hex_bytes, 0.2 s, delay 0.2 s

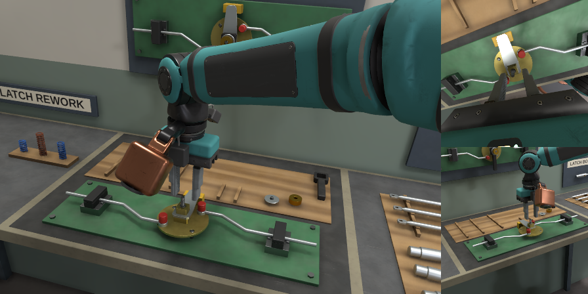R -47 392 584, -1 100 -1, 94 0 -33, 33. Camera 480, 2 45 89, 100 -5 0

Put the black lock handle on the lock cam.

9478E076783F78DB25B2E
